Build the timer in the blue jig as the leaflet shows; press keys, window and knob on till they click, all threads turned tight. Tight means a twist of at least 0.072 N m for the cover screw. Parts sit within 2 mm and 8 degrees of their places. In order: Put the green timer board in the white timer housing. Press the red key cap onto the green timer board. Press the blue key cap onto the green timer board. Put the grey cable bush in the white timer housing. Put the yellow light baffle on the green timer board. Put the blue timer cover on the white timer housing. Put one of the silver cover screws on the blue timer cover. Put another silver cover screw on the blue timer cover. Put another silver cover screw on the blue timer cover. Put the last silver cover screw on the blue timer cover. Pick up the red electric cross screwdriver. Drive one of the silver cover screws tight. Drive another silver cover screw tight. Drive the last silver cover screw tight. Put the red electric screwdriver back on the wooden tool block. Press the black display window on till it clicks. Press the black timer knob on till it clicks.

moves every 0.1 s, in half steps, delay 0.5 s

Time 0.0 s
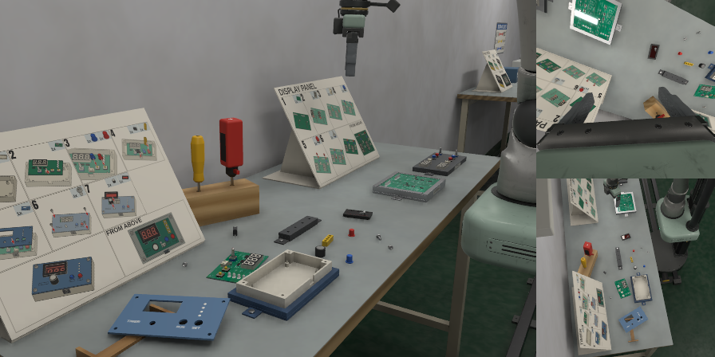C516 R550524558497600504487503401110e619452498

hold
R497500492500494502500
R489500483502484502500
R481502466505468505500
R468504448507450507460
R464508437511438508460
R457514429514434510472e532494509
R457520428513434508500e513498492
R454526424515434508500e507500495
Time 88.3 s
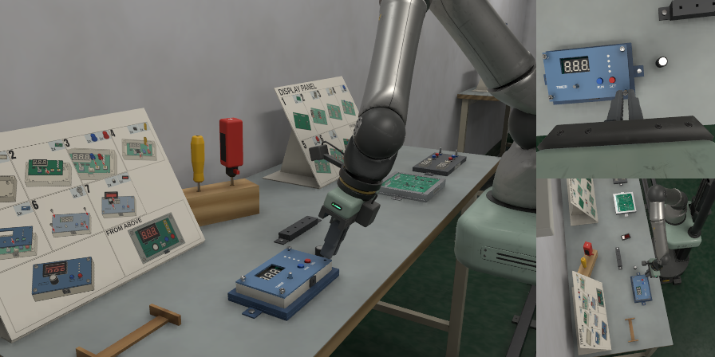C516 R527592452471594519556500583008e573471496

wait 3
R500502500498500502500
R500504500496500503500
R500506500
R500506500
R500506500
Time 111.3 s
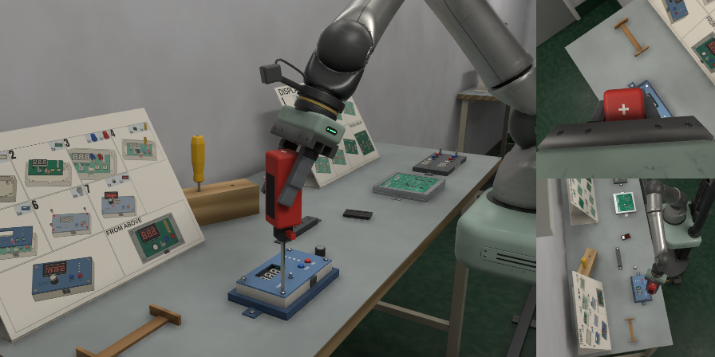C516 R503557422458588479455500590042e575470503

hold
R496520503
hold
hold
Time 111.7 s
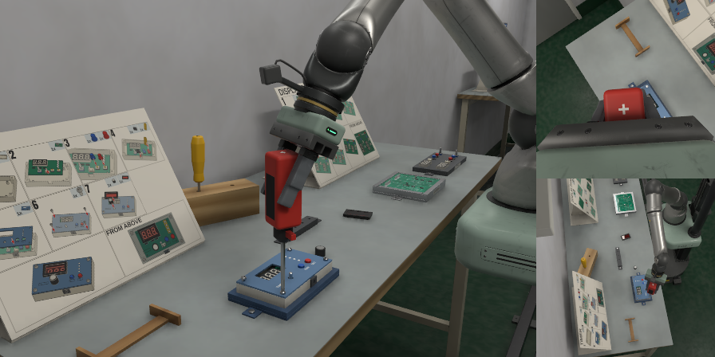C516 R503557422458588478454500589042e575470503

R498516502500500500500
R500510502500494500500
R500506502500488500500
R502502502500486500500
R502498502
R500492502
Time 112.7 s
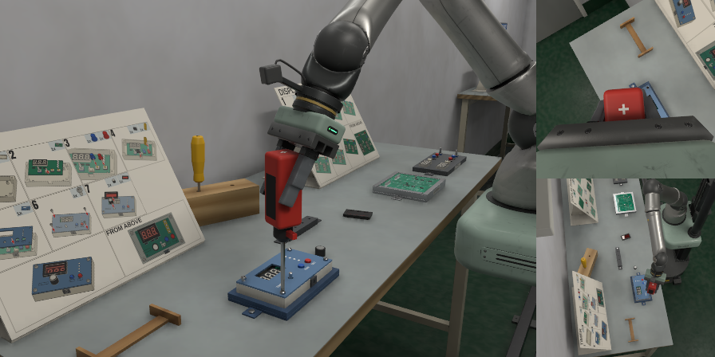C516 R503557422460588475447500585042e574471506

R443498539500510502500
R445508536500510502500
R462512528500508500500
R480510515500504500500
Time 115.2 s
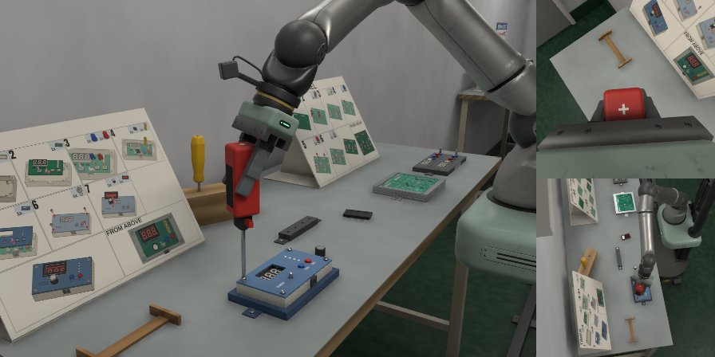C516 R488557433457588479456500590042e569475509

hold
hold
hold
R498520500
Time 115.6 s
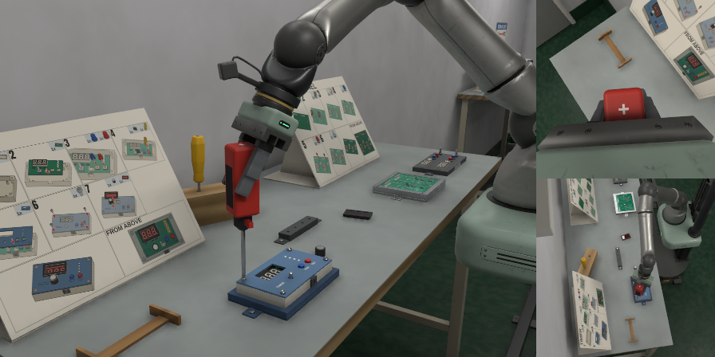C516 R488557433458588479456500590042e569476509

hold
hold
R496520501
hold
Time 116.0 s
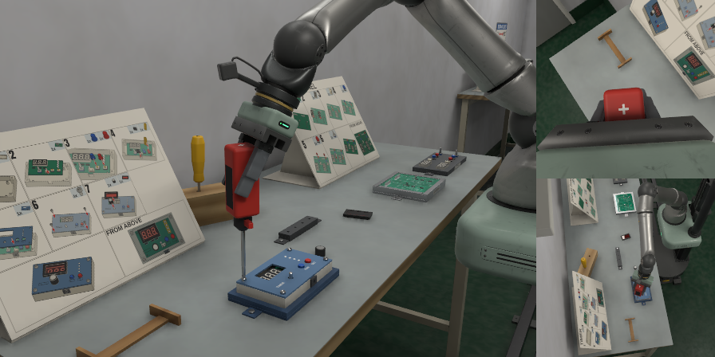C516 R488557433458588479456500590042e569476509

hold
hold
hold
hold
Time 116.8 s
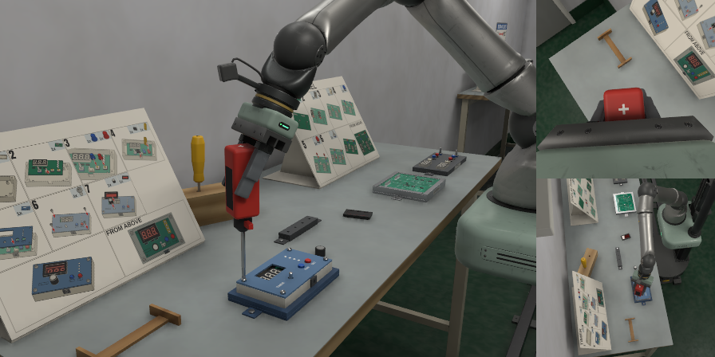C516 R488557433458588479456500590042e569476509

hold
hold
hold
hold
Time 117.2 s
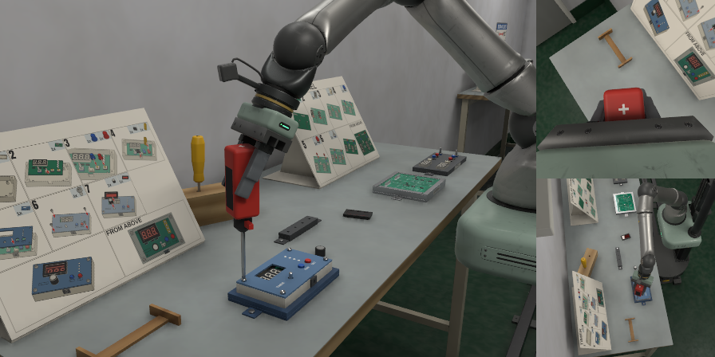C516 R488557433458588479455500589042e569476509

R498516502498498500500
R498512502498492500500
R500508500498490500500
R502504500500488500500
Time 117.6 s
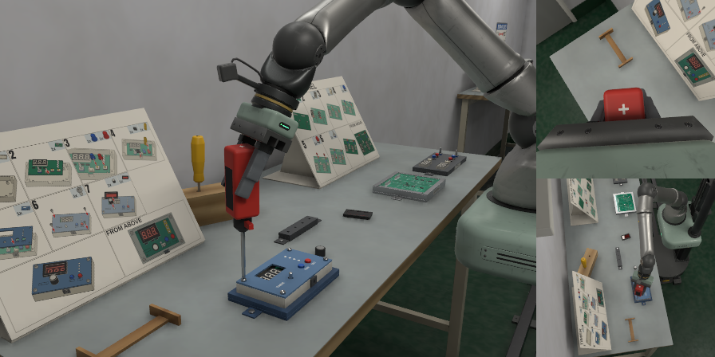C516 R488557432458588479454500589042e569476509

R502498500
R500490502
R499476508
R497466521e507496521
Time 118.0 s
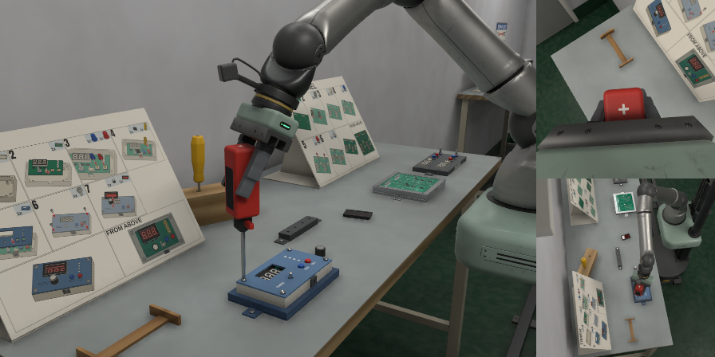C516 R488557433459588477451500587042e569476511

R495468547
R492474572
R491476588
R490480598
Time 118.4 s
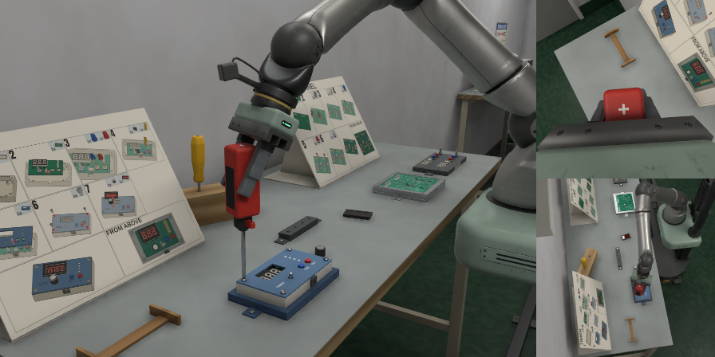C516 R488557433460588475447500585042e568477512

R489482603
R489482601e525508563
R489486601
R489488603
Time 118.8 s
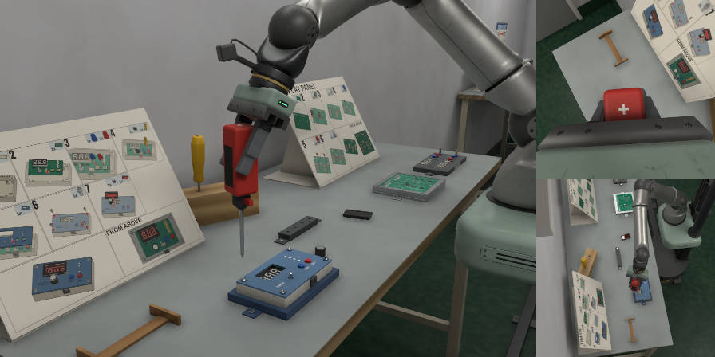C516 R487550442460588475447500585042e572475520

R489488603
R489490603
R489492605e520522552
R489492603e519526550
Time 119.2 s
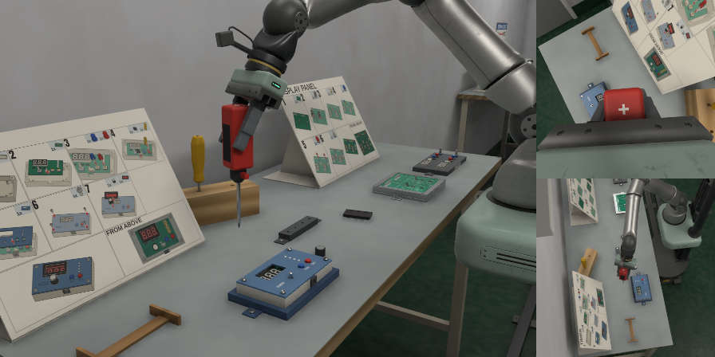C516 R485546465460588475447500585042e578475533

R489496603500502500500e517526544
R489498603
R489500603
R491502600
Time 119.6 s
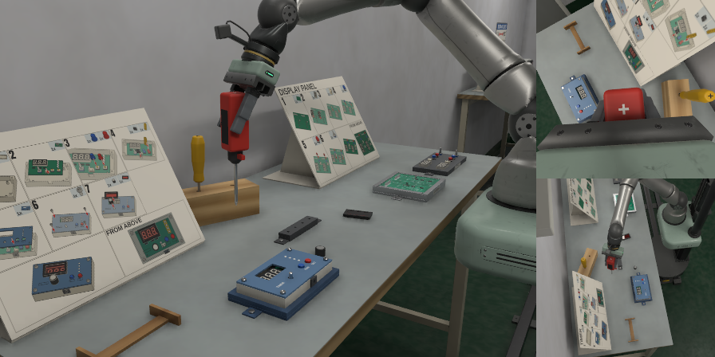C516 R482544488460588475447500585042e584478545

R491508588
R492514572
R494514543
R499512520
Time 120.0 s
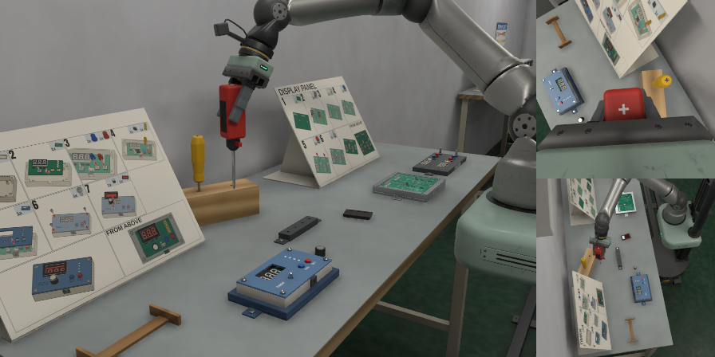C516 R480543511460588475447500585042e588484556

R501506506
R500502502
hold
hold
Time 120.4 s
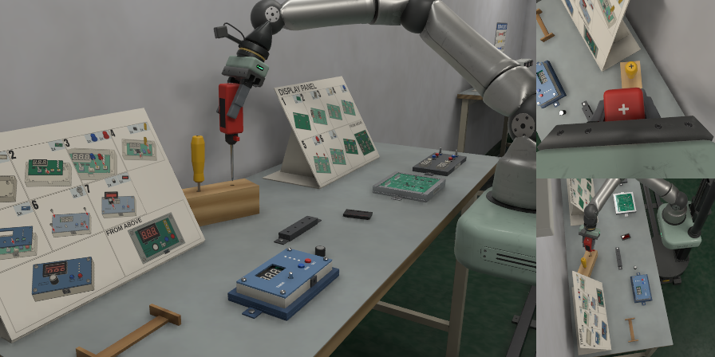C516 R477545530460588475447500585042e590490562

hold
hold
hold
hold
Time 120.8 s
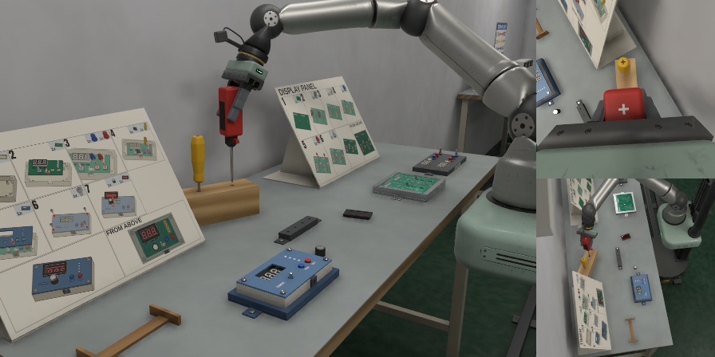C516 R477547533460588475448500585042e590491563

R500504500
R500512500e499508506
R502516500e497510508
R502516500
R500526500
R500538500
R500544500
R502542498
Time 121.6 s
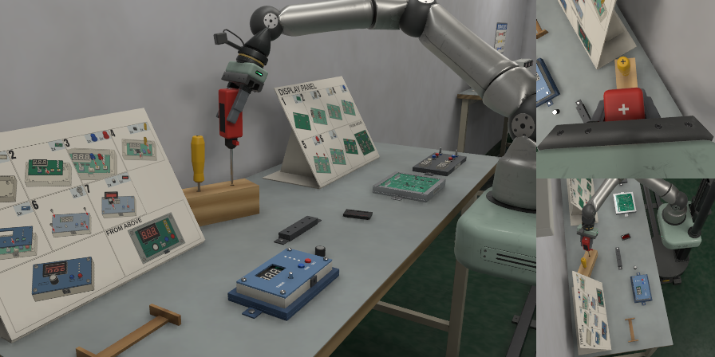C516 R477548533460588475448500585042e590492564

R502536500
R502528500
R500518500
R500508500
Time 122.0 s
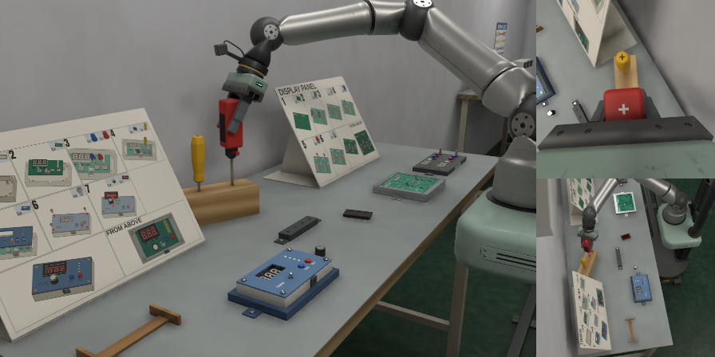C516 R477553533460588475448500585042e589494565

hold
hold
R500502500500500500527
hold
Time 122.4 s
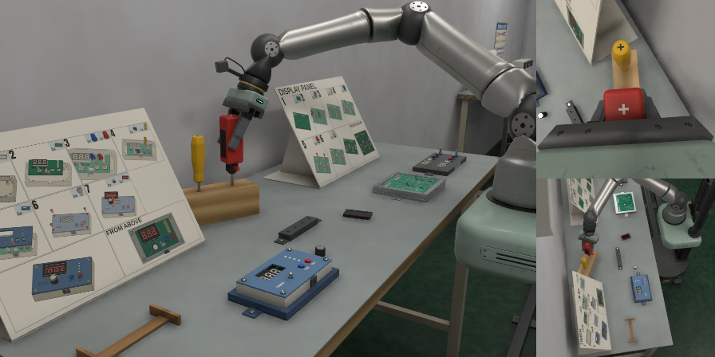C516 R477563533460588475448500585042e588496566

hold
hold
R505498503
R513494506
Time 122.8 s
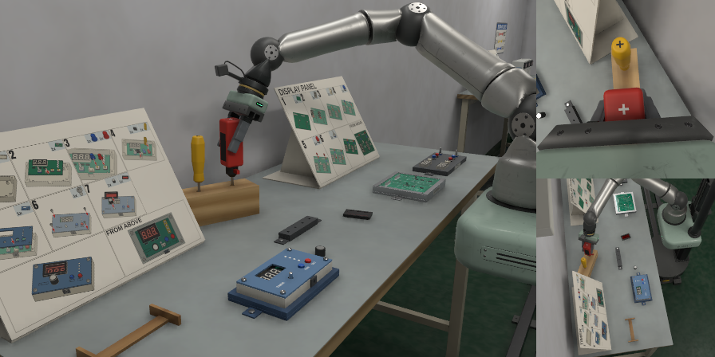C516 R477564533460588475448500585042e588497567

R524488515e526496512
R538482523e539492518
R550478527504500497500
R562478521509496495500
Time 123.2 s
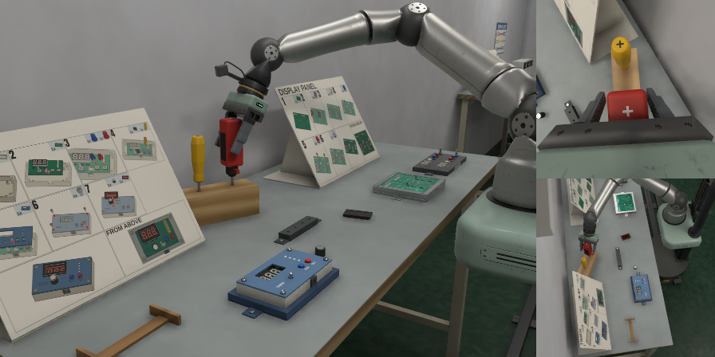C516 R477565533460588475448500585069e588497567

R572486510521490489500
R583496498534484481500
R591508487541478476510e519436453
R596520482544476471500e511442448
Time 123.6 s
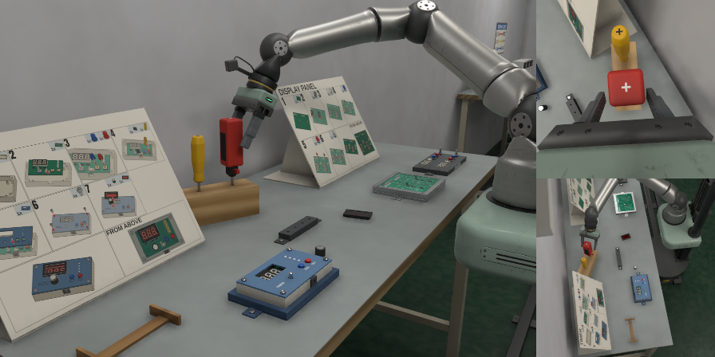C516 R484561537460588476448500585069e593495569

R596532480544478469500e500448443
R594538478542478470500e490456443
R592544478540478468500e480468448
R588550479537478466500e469482454
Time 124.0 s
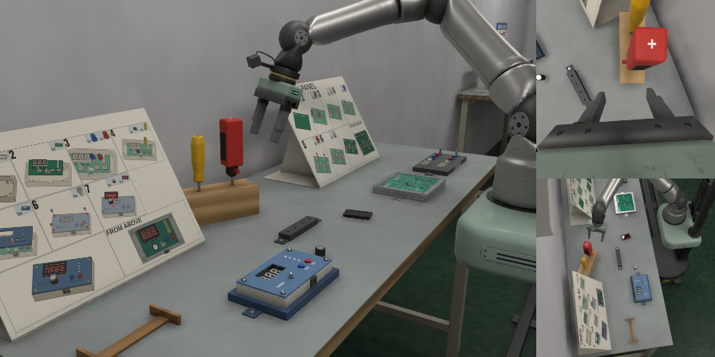C516 R501559538471595490439489579072e603484565

R584556480534480467500e456496462
R584558482531480465500e445508470
R578560482531482465500e434522475
R572560483530484467500e424534479
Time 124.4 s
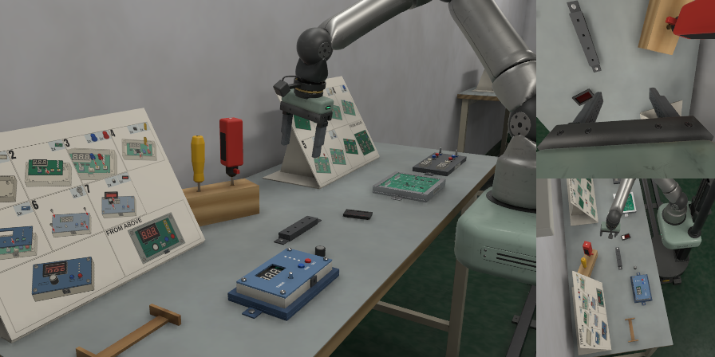C516 R522566534492598519424482562079e604472554

R558550485522486472500
R539536490515492480500
R521520495508496489500
R510508497503498495500
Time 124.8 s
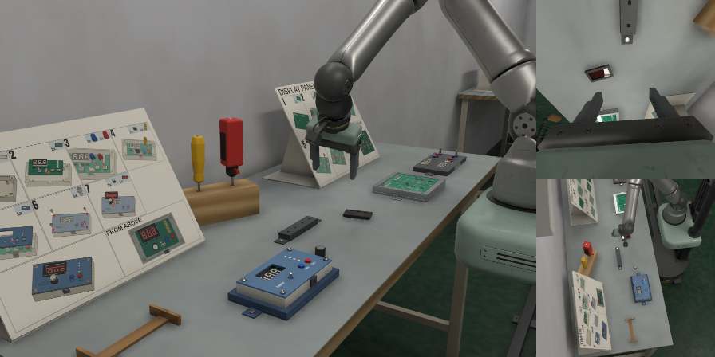C516 R541579530511589544411489545079e595471545

hold
hold
hold
R500508502
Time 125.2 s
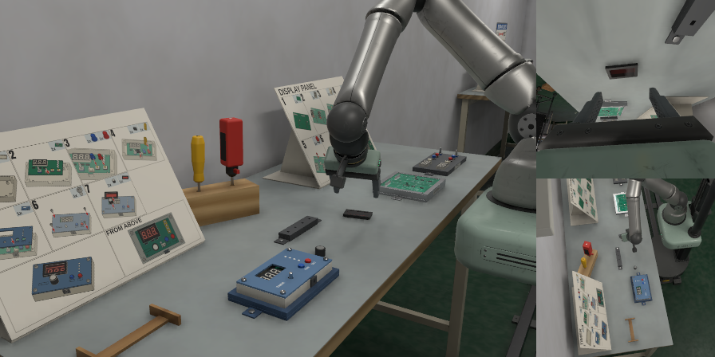C516 R552589527522578558407499536079e581478541

R501520506
R501532510
R504540512
R503538510
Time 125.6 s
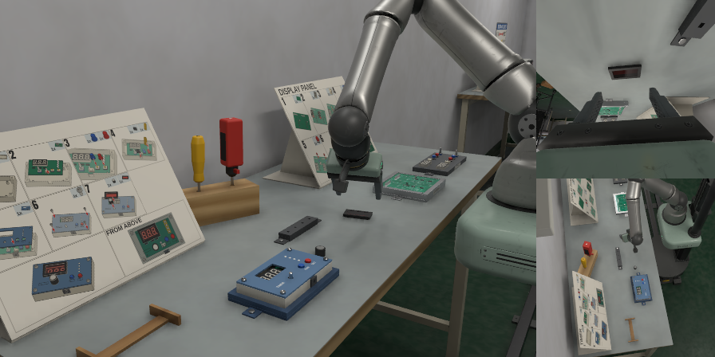C516 R553589527522578559406500535079e579479541

R503530508
R501520506
R501510504e495512509
hold
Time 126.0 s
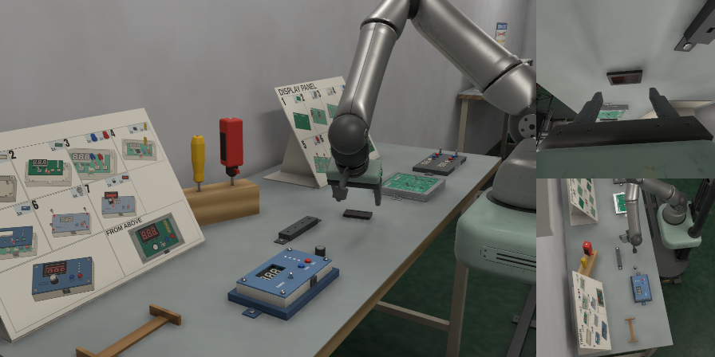C516 R553595528522578559406500535079e577481542

hold
hold
R500500500500500500460
R500500500500500500460
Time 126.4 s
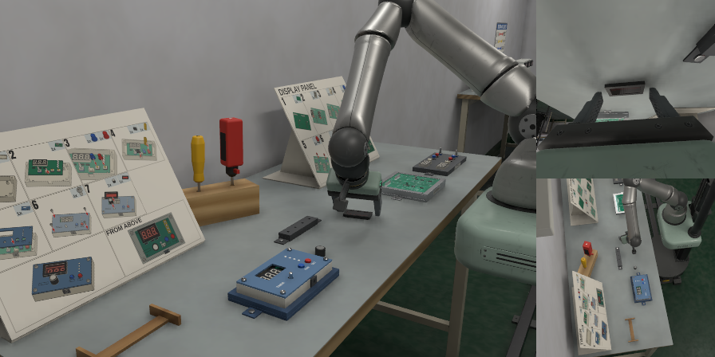C516 R553601530522578559406500535079e574486543

R500500500500500500460
R500500500500500500490
R500498498500500500490
R497490496500498500490
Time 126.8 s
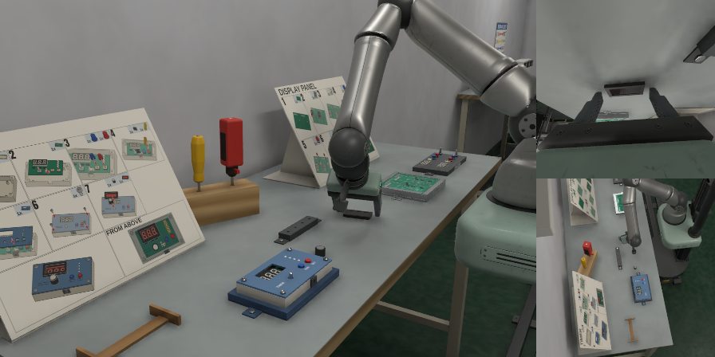C516 R553601530522578559406500535079e574486544

R492482487500494500500
R481476470500486500500
R468476450500476500500
R460478433500470500500e478498461
R452480424500466500500e472504458
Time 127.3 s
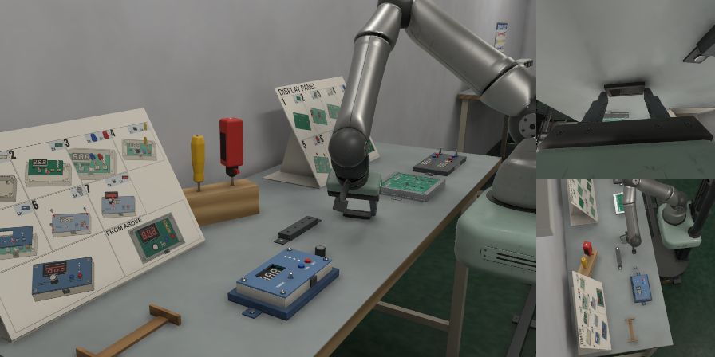C516 R553600530522578559406500535061e574486544

R450482418500462500500e471506454
R449484417500462500500e471506452
R449486417500464500500e473508451
R447486415500464502500e473510453
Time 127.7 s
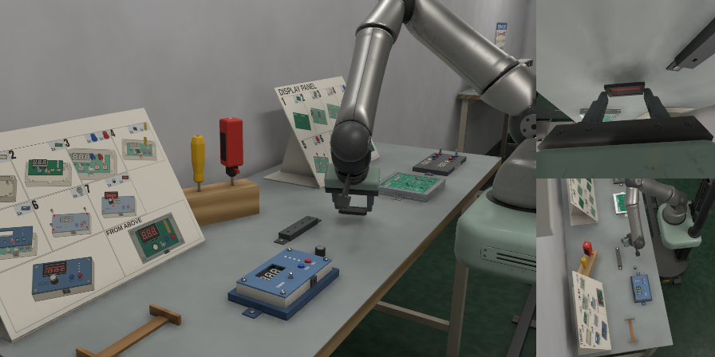C516 R548595521514578561402500522061e573483539

R447488415500462502500e475512453
R447490415500462500500e475512455
R447490415500464500500e477514455
R447492415498464500500e479514457
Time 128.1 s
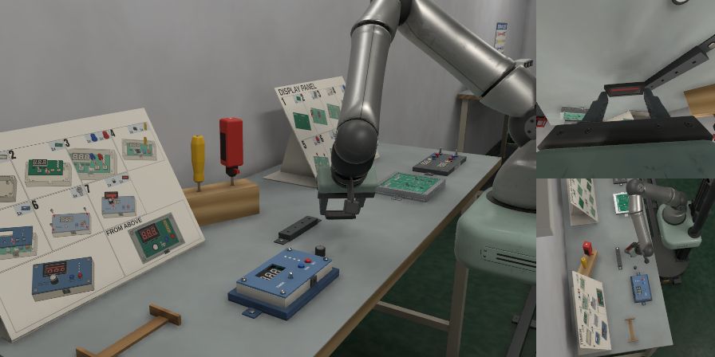C516 R537591503496578563400500494061e567485529

R447494413498462500500e480516459
R447496415500462500500e480518459
R449498417500462502500e482518460
R450500418498464502500e485518464
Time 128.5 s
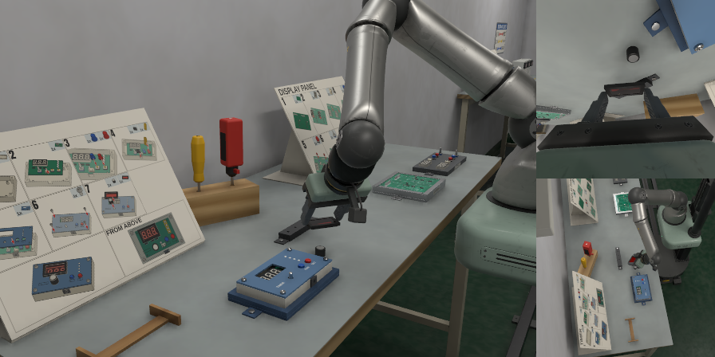C516 R525589484479577560406500466061e561487518

R450502420498464500500e485520468
R455506428500466500500e486522472
R463512439500470500500
R473516455498478500500
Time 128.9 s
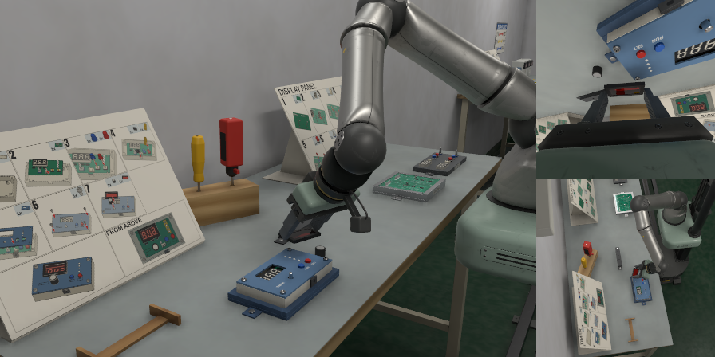C516 R514587465463578551419501441061e556491508

R484516476498488502500
R495512493
R498506498500498500500
hold
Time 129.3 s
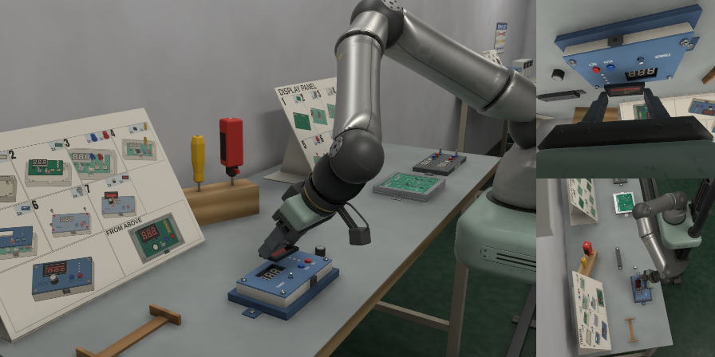C516 R503588448451578540438501422061e552496501

hold
R500500502500500498500
R500502502
R500506500500500498500
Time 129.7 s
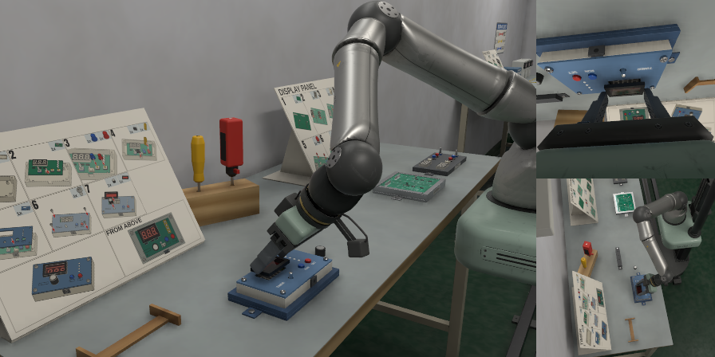C516 R500591443447577535444500417061e551499497

R500508500
R500506500
R500506500
R500508500500500502500
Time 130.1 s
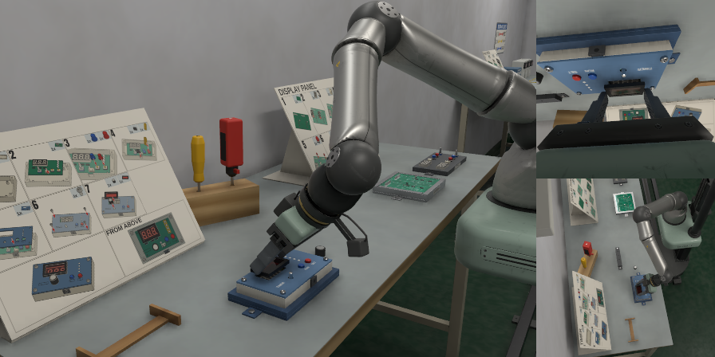C516 R500591443448578535445500417061e551499498

R498510500
R498514500500500500500
R496518501
hold
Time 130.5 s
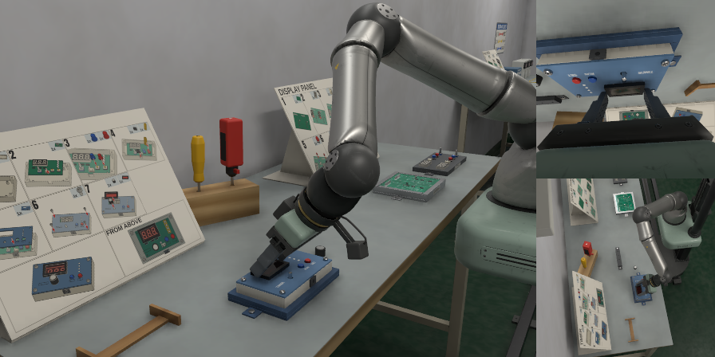C516 R500593443449578535445501417061e550500498

hold
R498508500
R500502500498500500510e499504508
R500500500498500500508
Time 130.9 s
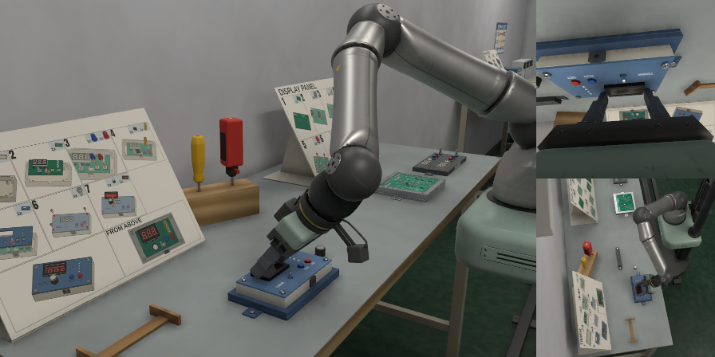C516 R500593443447577535445500417061e550500497

hold
hold
R500498500
R500490500
R505482503
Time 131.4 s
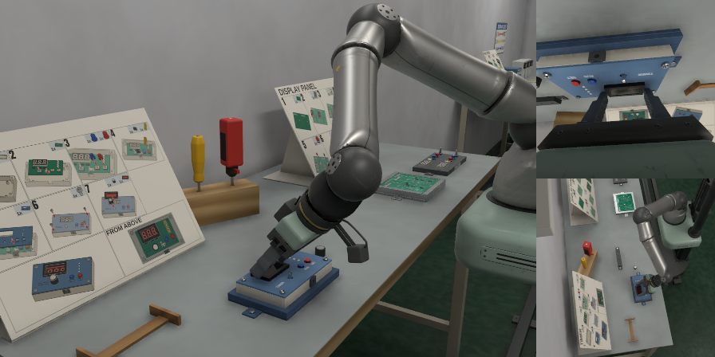C516 R500593443447577535445500417071e550500497

R515472518
R527468534500500500468
R544476552e526460543
R559488568502500500500e530460550
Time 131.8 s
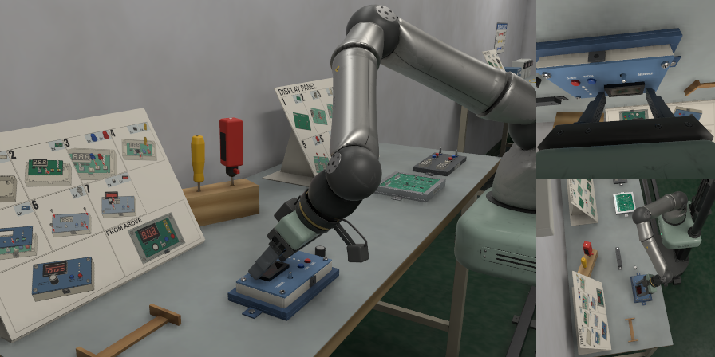C516 R500593443447578535445500417069e550500498

R564496577e534460552
R564502576e534464550
R561510574502502502500e531472544
R557512568e528478536
